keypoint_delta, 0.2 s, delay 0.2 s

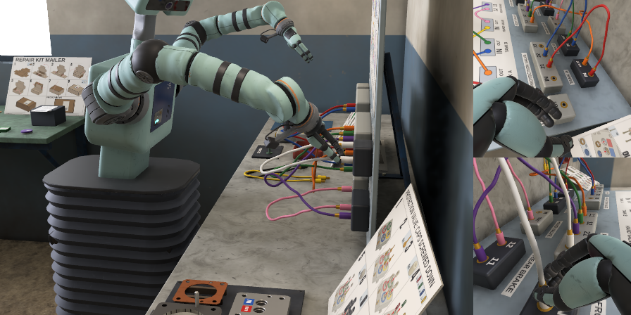R 208 384 1316, 64 76 -12, 18 0 98, 7, tips 13 30 105, 18 48 106, 3 50 106. L 231 284 2164, 61 79 10, -16 0 99, 21, tips 13 -24 104, 17 -58 105, 3 -58 105. Base. Camera 659, 0 28 96, 100 2 0

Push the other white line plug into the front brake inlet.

R465467494491503472503503512t499489500i500511499m500510500 L505579466505500493501498483t500502501i501500501m500500501 B500500500
